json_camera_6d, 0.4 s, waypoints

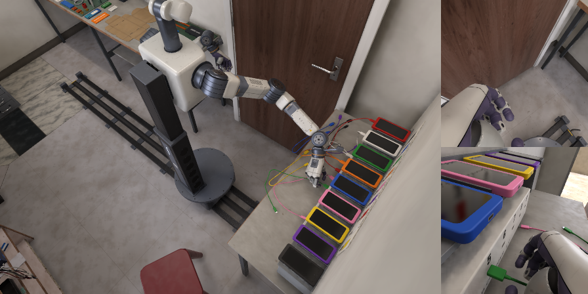R 490 178 1350, 41 75 52, -63 65 -43, 15, tips 17 26 106, 17 67 107, 7 44 74, -10 40 66, -22 39 60. L 23 -438 1664, 2 96 26, -81 17 -57, 14, tips 17 -26 106, 17 -67 108, 7 -43 74, -10 -40 66, -21 -39 60. Base. Camera 2104, -10 -54 -84
{"right": {"position": [0.490, 0.178, 1.350], "rotation": [0.654, 0.150, -0.741, -0.633, 0.646, -0.427], "gripper": 0.015, "thumb": [0.017, 0.026, 0.106], "index": [0.017, 0.067, 0.107], "middle": [0.007, 0.044, 0.074], "ring": [-0.010, 0.040, 0.066], "little": [-0.022, 0.039, 0.060]}, "left": {"position": [0.023, -0.438, 1.664], "rotation": [0.590, 0.203, -0.781, -0.807, 0.169, -0.566], "gripper": 0.014, "thumb": [0.017, -0.026, 0.106], "index": [0.017, -0.067, 0.108], "middle": [0.007, -0.043, 0.074], "ring": [-0.010, -0.040, 0.066], "little": [-0.021, -0.039, 0.060]}, "base": [0.000, 0.000, 0.000]}

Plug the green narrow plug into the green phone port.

{"right": {"position": [0.483, 0.173, 1.354], "rotation": [0.654, 0.150, -0.741, -0.633, 0.646, -0.428], "gripper": 0.015, "thumb": [0.017, 0.026, 0.106], "index": [0.017, 0.067, 0.107], "middle": [0.007, 0.044, 0.074], "ring": [-0.010, 0.040, 0.066], "little": [-0.021, 0.039, 0.060]}, "left": {"position": [0.022, -0.438, 1.665], "rotation": [0.590, 0.203, -0.781, -0.807, 0.169, -0.566], "gripper": 0.015, "thumb": [0.017, -0.026, 0.107], "index": [0.017, -0.067, 0.108], "middle": [0.007, -0.043, 0.075], "ring": [-0.010, -0.040, 0.066], "little": [-0.021, -0.039, 0.059]}, "base": [0.001, -0.006, 0.000]}
